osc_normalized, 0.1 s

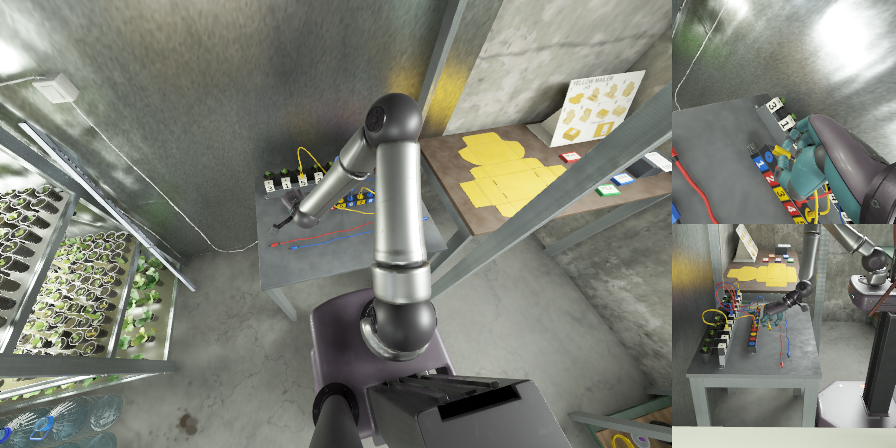R 549 184 135, 30 -8 -95, 89 38 25, 0, tips 18 36 106, 19 57 108, 7 45 63, -10 43 56, -22 42 51. Base. Head -12 58. Camera 10 139 857, 52 -11 -85, -21 -98 0

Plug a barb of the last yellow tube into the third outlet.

[0.049, -0.057, 0.031, -0.130, -0.056, -0.058, 1.00, 0.000, 0.000, 0.000, 0.000, 0.000, 0.000, 0.000, 0.000, 0.000, 0.000, 0.000, 0.000, 0.000, 0.000, 0.000, 0.000, 0.000, 0.000, 0.000, 0.000]
